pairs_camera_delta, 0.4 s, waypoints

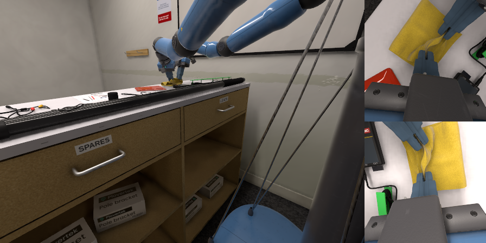R -21 -287 1082, -21 97 12, -69 -23 68, 3. L -71 -269 1033, 19 56 81, 96 8 -28, 3. Camera 1041, -2 -94 -34

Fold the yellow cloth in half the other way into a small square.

R: position x=+2 y=-2 z=+0 rotation rx=-0.2 ry=+0.2 rz=-0.7 grip=-3 | L: position x=-2 y=-3 z=-2 rotation rx=+0.1 ry=-0.7 rz=-0.6 grip=-3
